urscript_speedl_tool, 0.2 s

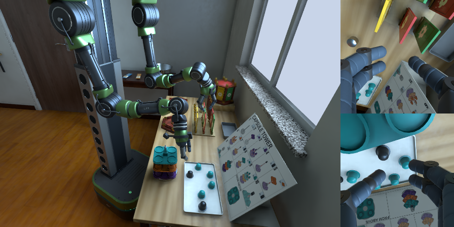R 91 593 604, 26 96 7, 17 -12 98, 31, tips 0 -25 146, 12 24 146, -12 23 147. L 230 519 909, 3 99 -12, 96 1 27, 30, tips 0 24 146, 12 -23 146, -12 -23 147. Base. Camera 722, 1 53 85, 100 -3 0

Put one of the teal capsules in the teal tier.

speedl(in_tool([-0.138, 0.060, 0.153, 0.25, 0.59, -0.17]), a=5) # right
rq_move(193) # right
set_thumb([0.000, 0.000, 0.000]) # right
set_index([0.000, 0.000, 0.000]) # right
set_middle([0.000, 0.000, 0.000]) # right
speedl(in_tool([0.000, 0.000, 0.000, 0.00, 0.00, 0.00]), a=5) # left
rq_move(194) # left
set_thumb([0.000, 0.000, 0.000]) # left
set_index([0.000, 0.000, 0.000]) # left
set_middle([0.000, 0.000, 0.000]) # left
set_base([0.000, 0.000, 0.00])
